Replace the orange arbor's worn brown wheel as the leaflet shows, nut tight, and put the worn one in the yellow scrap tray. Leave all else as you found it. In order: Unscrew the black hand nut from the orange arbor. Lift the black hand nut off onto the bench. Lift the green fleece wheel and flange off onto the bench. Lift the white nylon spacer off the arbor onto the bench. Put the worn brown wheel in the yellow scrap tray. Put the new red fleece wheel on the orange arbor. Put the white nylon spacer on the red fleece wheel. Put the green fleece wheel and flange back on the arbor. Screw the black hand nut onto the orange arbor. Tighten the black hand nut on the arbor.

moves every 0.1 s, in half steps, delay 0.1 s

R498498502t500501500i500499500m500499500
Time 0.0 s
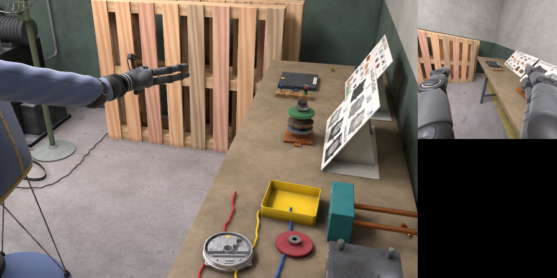C528 R458626620555507583583486446152t500408677i515590678m485590678e368571461

R498498504500500504500t500509500i500491500m500491500
R495496507501502510500t500512500i500488500m500488500
R490494513503504523500t500511499i500489499m500489499e494496497
R486494518506506535500t500508499i500490499m500490499e495502493
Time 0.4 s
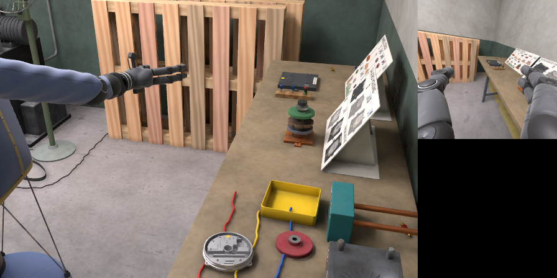C528 R458626621555511583583495445135t500420677i515578678m485578678e367570461

R486494518507510543500t500506500i500489500m500489500e489484507
R485494520506512549500t500506500i500488500m500488500e481460524
R485494522506514551500t500506500i500489500m500489500e478452534
R485496522506518549500t500507500i500495500m500495500e477454535
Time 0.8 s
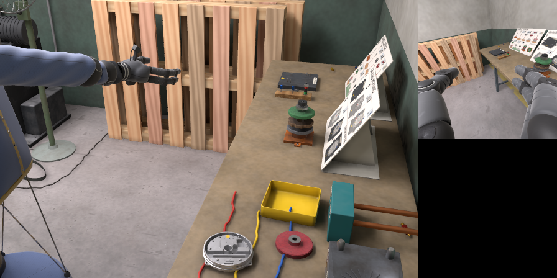C528 R455626625556526579574528439113t500428677i515564678m485564678e363563466

R485498520506520549500t500508500i500497500m500497500e481456538
R486498518506522549500t500501500e483458540
R486496518506524547500t500505501i500491500m500491500e485462542
R487500521505526545500t500502500i500499500m500499500e491466543
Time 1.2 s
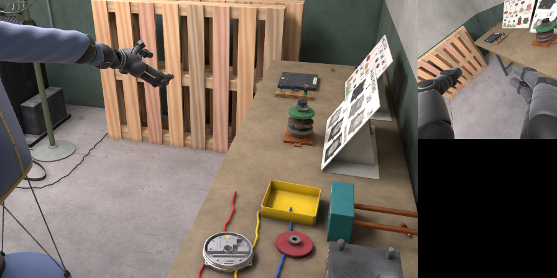C528 R452627629555542572547555431104t500434677i515560678m485560678e360554474

R487500521505528545500t500506500i500497500m500497500e492466545
R488502519506530545500t500502499i500503500m500503500e494468546
R488504519505530543500e496472548
R490504519505532541500e498476550
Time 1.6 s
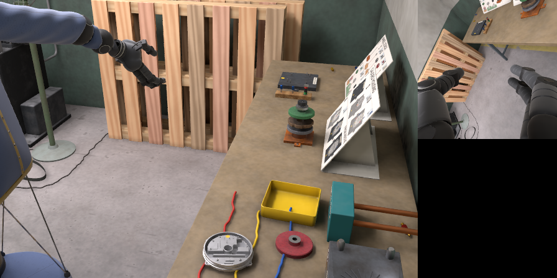C528 R450628632553558562510569428099t500438676i515559678m485559678e358546485

R490506517505536539500
R490504517503538539500
R488506517504538537500
R490508517504540535500
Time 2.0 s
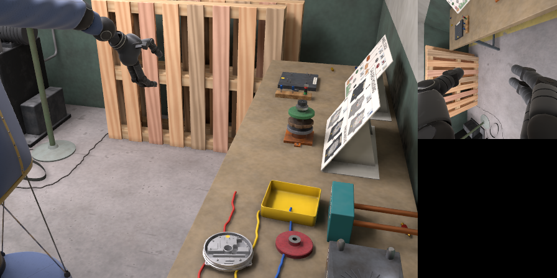C528 R448630635549571551469569435100t500438676i515560678m485560678e359542496

R492510515502542532500e507484559
R492512515500542532500e506484563
R492512515501542528500e511488560
R492512513501544526500e513492558
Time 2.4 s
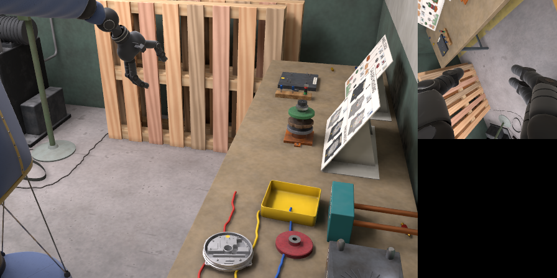C528 R446633637545581537434558452100t500438676i515560678m485560678e360539509

R493510511501540522500e512496552
R495510509500530516500
R495506507499522510500
R497502506499514506500
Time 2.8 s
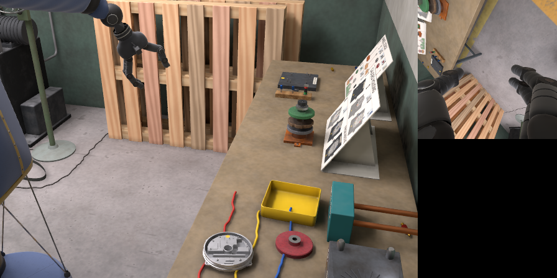C528 R445636639541587527417548472100t500438676i515560678m485560678e362538518

R498500504498506504500
hold
R498498504500500500500
hold
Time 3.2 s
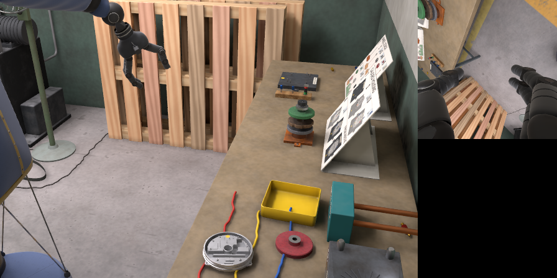C528 R445636639540588525415546474100t500438676i515560678m485560678e362538520

hold
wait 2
R496496503
hold
R498498504
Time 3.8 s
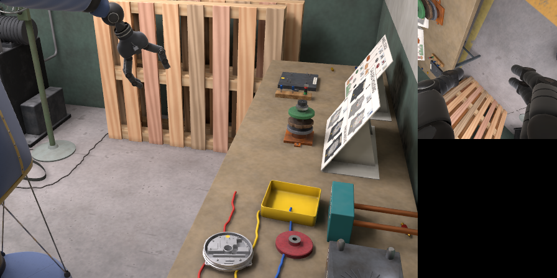C528 R445636639540588525415547474100t500438676i515560678m485560678e362538520

hold
hold
hold
B503503499
B508507496
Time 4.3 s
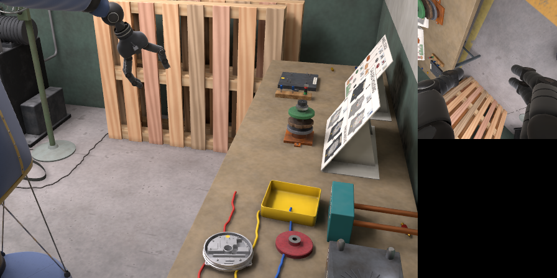C528 R445636639540588525415547474100t500438676i515560678m485560678e363538520

B513511494
B518516492
B523520489
B527524487
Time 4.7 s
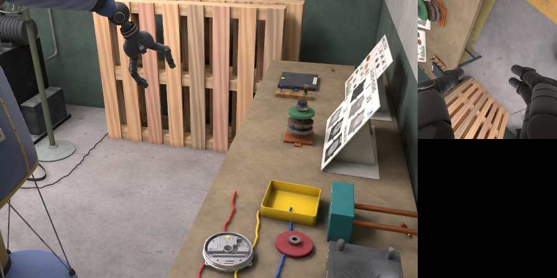C528 R453636641541588525415547476100t500438676i515560678m485560678e370538524

B531528486
B536532484
B540535482
B543538480
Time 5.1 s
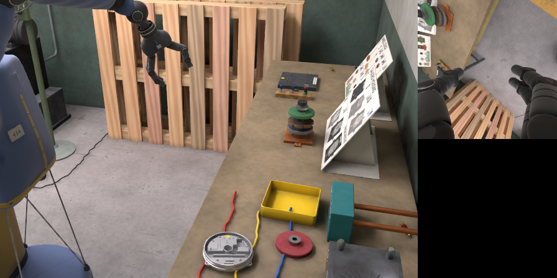C528 R471636644542588523414547480100t500438676i515560678m485560678e383538532

B546540479
B548542478
B550544477
B552545476
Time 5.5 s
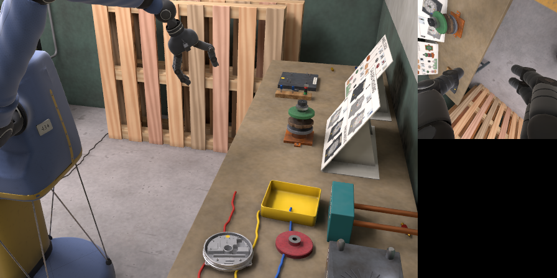C528 R497636646544588520413547486100t500438676i515560678m485560678e401538540

B553546475
B553547476
B554547476
B553546476
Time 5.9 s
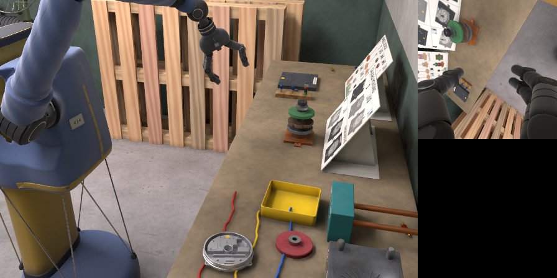C528 R525636647545588516412547492100t500438676i515560678m485560678e422538548

B551545476
B550543477
B548541478
B545540479
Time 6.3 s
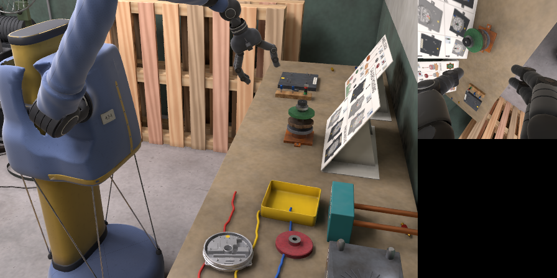C528 R553636645546588513412547499100t500438676i515560678m485560678e443538554

B542537481
B538534483
B534530484
B530526486
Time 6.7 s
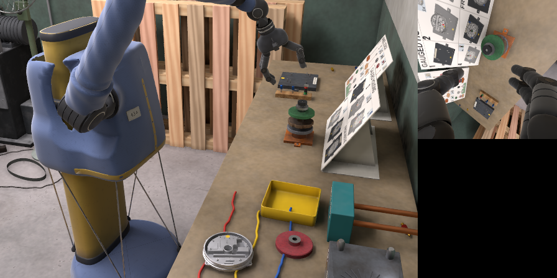C528 R576636643546588510411546504100t500438676i515560678m485560678e459538558

B527523488
B522519490
B516515492
B511510495
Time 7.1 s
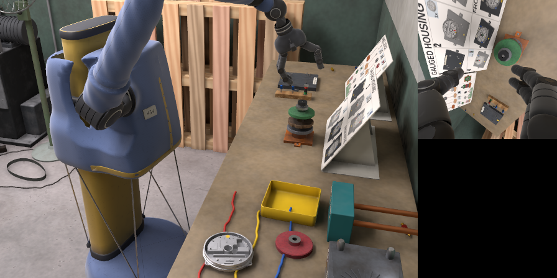C528 R589636640547588509412546507100t500438676i515560678m485560678e468538560

B506506497
hold
hold
hold
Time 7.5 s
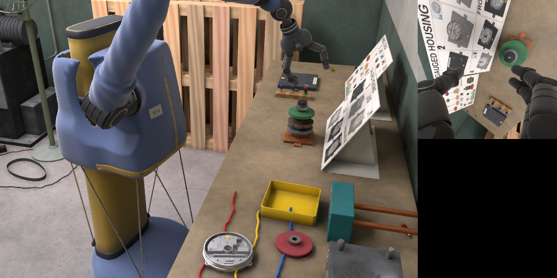C528 R591636640547588508412547508100t500438676i515560678m485560678e470538561

hold
hold
hold
hold
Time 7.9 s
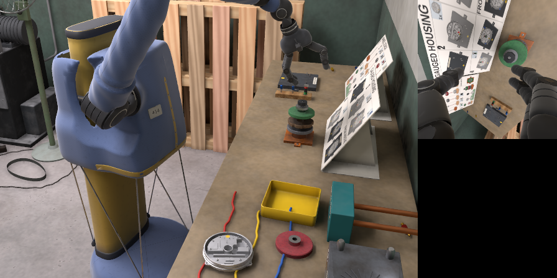C528 R591636640547588508412546508100t500438676i515560678m485560678e470538561

R498502502502506502500t500504500i500497500m500497500
R496506501505514507500t500513500i500488500m500488500
R494512499511524511500i500488500m500488500
R494518497514536516500i500488500m500488500
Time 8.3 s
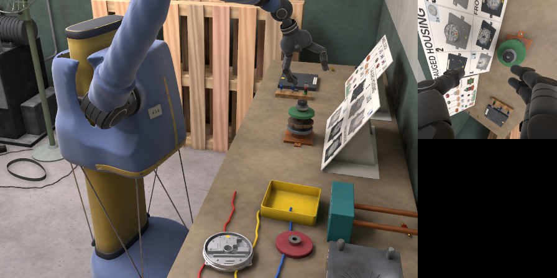C528 R591637640544589508411543516085t500446676i515553678m485553678e472539560

R493522495516544520500t500508500i500488500m500488500
R492526497515548522500t500511500i500488500m500488500e535520508
R492526499513550524500t500511500i500488500m500488500e539520513
R492528499511552524500t500512500i500495500m500495500e543522511
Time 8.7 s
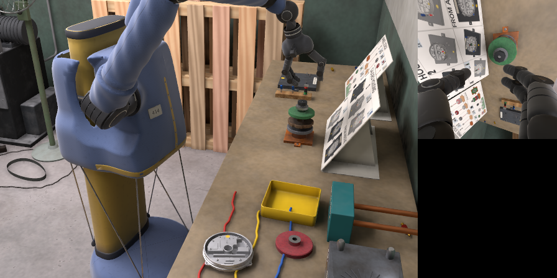C528 R589643638533594506417525550059t500458676i515539678m485539678e479544561

R494528499509554521500t500505500i500495500m500495500e543524511
R494528499507552521500t500505500i500496500m500496500e544526516
R496526500505552523500t500505499i500494499m500494499e544526520
R498526500505554523500t500502500i500498500m500498500e546526522
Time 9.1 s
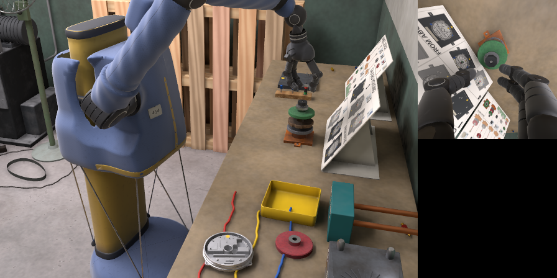C528 R587649637518598503442508581044t500466676i515532678m485532678e488549564

R500526502502552520500
R500526502500550518500
R500524504498540514500i500501500m500501500
R500520504499528510500
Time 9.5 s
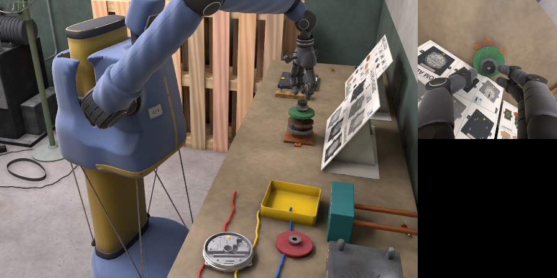C528 R587656637504600501478500597041t500467676i515531678m485531678e497554568

R500522502499514506500
R498528502498504502500
R498524504
R498514504
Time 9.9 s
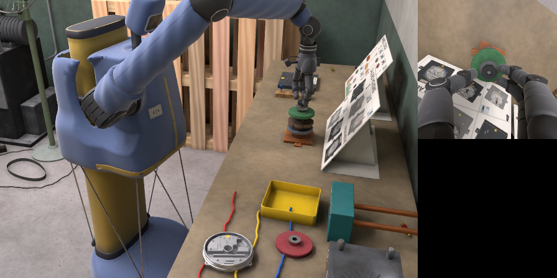C528 R587661637500600500487500599042t500467676i515532678m485532678e501558568

R500504502500500500500
R500500502
hold
hold
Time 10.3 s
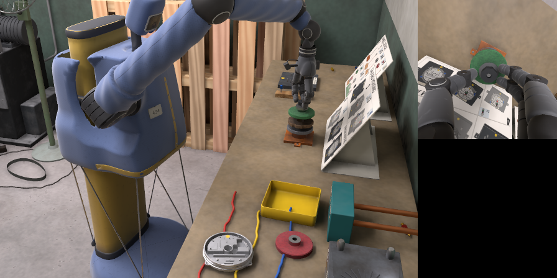C528 R587663637500600500487500599042t500467676i515532678m485532678e501558568

Rt500504500i500496500m500496500
Rt500511500i500488500m500488500
Rt500512500i500488500m500488500
Rt500502499i500498499m500498499
Rt500508496i500494497m500493497
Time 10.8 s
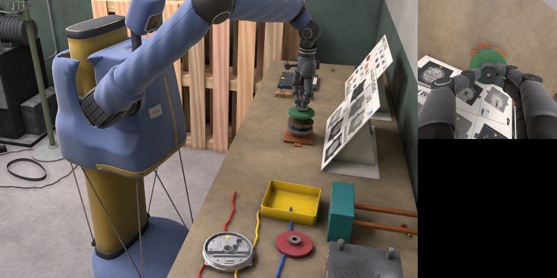C528 R587663637500600500487500599028t500475677i515524679m485525679e501558568

Rt500519491i500486494m500485494
Rt500525489i500481493m500479492
hold
R498496504500496500500t500520492i500484495m500482494
R500496504500484500500t500516494i500487496m500484495
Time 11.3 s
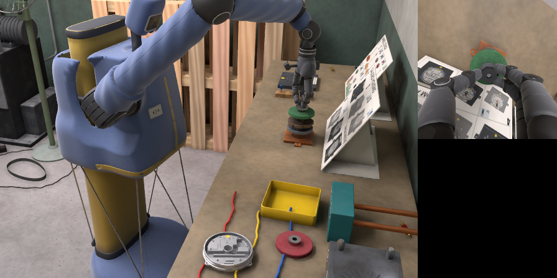C528 R587663637500600500487500599024t500477675i515523677m485525677e501558567

R500496504500466500500t500518494i500486496m500483495e494488515
R499496506500436500500t500521492i500484495m500481494
R499496506500410500500t500524490i500482494m500479493
R500498504500400500500t500526488i500482493m500479492e480472532
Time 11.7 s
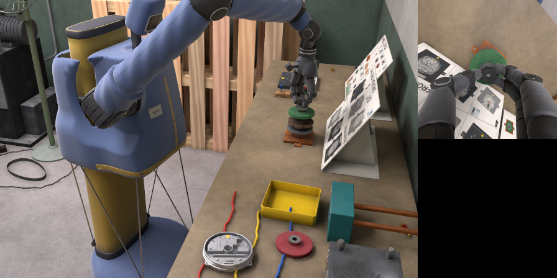C528 R587663637500600500452500588024t500476676i515521677m485524678e498554571

R499498506500398500500
R499496506500400500500
R499496506500400500500e478472534
R497496508500398498500
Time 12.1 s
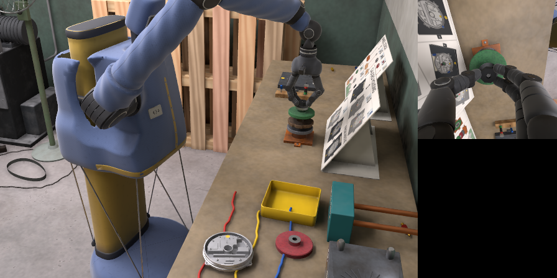C528 R588663637499600500404500529023t500477676i515521677m485524678e493547579

R495496507500400498500
R495496507500400500500e479476538
R495498507500400502500e478476544
R493496507500398500500e479478542
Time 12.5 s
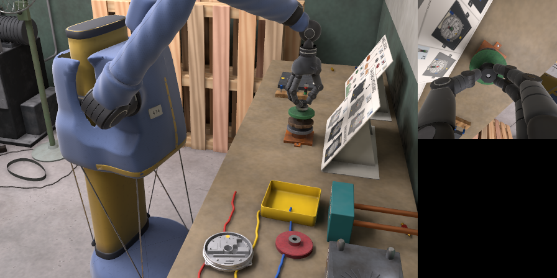C528 R588663637500600500411500454023t500476676i515521677m485523678e487541588

R493496505500398500500e479480538
R491498505502400500500
R491496505500400500500
R492496503500400500500e480484548
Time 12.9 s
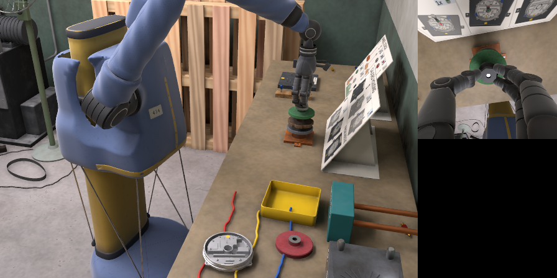C528 R588663638500600500470500405023t500477676i515521677m485524677e482537597

R492496503500400502500
R492496501500400502500
R492496499500400500500
R492496499502400500500
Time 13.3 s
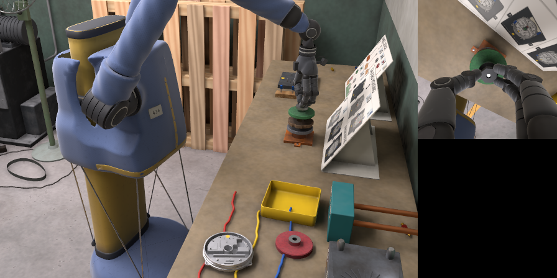C528 R587663638500600499546499411023t500477675i515522677m485524678e478533609

R492496497502408502500
R494496497500444500500
R494496497500482500500
hold
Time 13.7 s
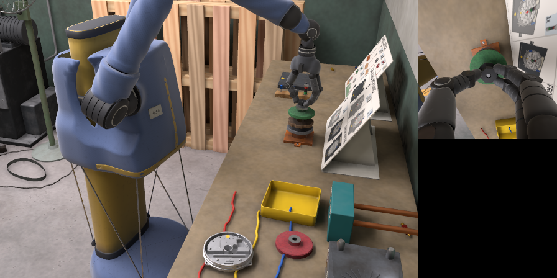C528 R587663638500600500585499447023t500477675i515522677m485524678e476533614

hold
R496496500t500513495i500491497m500489496
R498498500t500501500i500500501m500500501e509504489
Rt500499500i500501500m500501500e512504481
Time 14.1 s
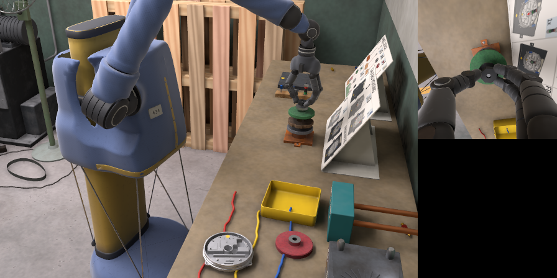C528 R587663638500600500585500448025t500476676i515523677m485525678e476533613

R498498500500504500500t500498500i500502500m500502500e511506477
R498500500500518500500t500497499i500503499m500503499e514510466
R498498500500536500500t500494500i500506500m500506500e520512454
R500498502500566500500t500494500i500507500m500505500
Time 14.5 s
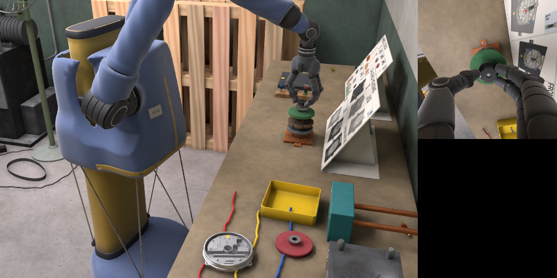C528 R587663638500600500577500436033t500472675i515527677m485529678e478534606

R501498504500594500500t500495501m500503500
R501498504498606500500
R502498502498606500500i500501500
R502498502500606500500
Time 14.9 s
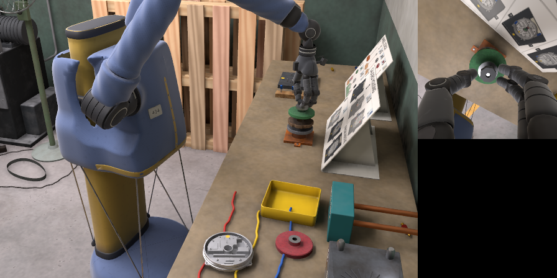C528 R587663638500600500510500400042t500467676i515532678m485532678e483537595

R500498502500604500500
R500500502500604500500
R500498502498606500500
R500498502498606502500e530528469
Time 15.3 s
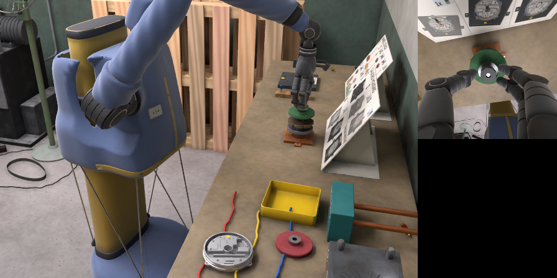C528 R588663638500600500434500425042t500467676i515532678m485532678e489543584

R500498502500606500500
R500500500500604500500
R500500498498600500500e528532473
R498498500498600502500
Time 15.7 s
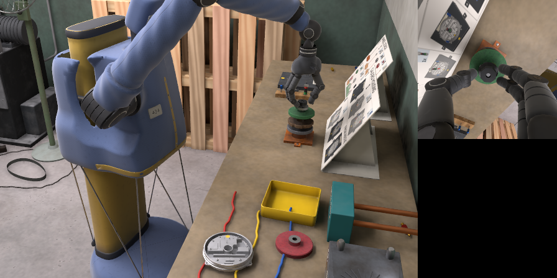C528 R588663637501600500400501496042t500467676i515532678m485532678e495550576

R498498504500600502500
R498498504500596500500e518522484
R498500502498586500500
R496498501498584500500e518520486
